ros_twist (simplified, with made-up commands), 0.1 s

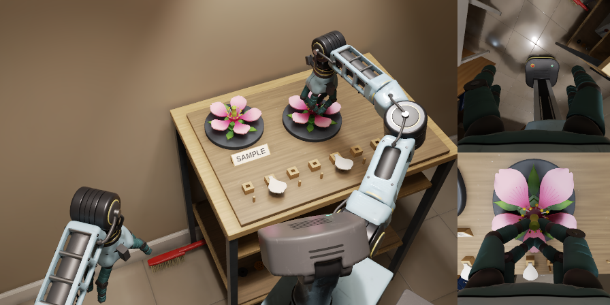R 381 -630 96, 2 -2 -100, -50 -86 0, 6, tips 18 -10 128, 19 12 129, -19 5 131, -19 -5 130. L 424 112 188, 0 0 -100, 0 -100 0, 112, tips 19 66 131, 19 -66 131, -19 -66 131, -19 66 131. Base. Camera -63 353 1132, 40 -51 -76, -79 -61 -1

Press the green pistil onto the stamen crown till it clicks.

right_twist: {linear: {x: 0.000, y: 0.000, z: 0.000}, angular: {x: 0.00, y: 0.00, z: 0.00}}
right_gripper: {position: 0.000}
right_thumb: {thumb_x: 0.000, thumb_y: 0.000, thumb_z: 0.000}
right_index: {index_x: 0.000, index_y: 0.000, index_z: 0.000}
right_middle: {middle_x: 0.000, middle_y: 0.000, middle_z: 0.000}
right_ring: {ring_x: 0.000, ring_y: 0.000, ring_z: 0.000}
left_twist: {linear: {x: 0.000, y: 0.000, z: 0.000}, angular: {x: 0.00, y: 0.00, z: 0.00}}
left_gripper: {position: 0.112}
left_thumb: {thumb_x: 0.000, thumb_y: 0.000, thumb_z: 0.000}
left_index: {index_x: 0.000, index_y: 0.000, index_z: 0.000}
left_middle: {middle_x: 0.000, middle_y: 0.000, middle_z: 0.000}
left_ring: {ring_x: 0.000, ring_y: 0.000, ring_z: 0.000}
cmd_vel: {linear: {x: 0.000, y: 0.000}, angular: {z: 0.00}}
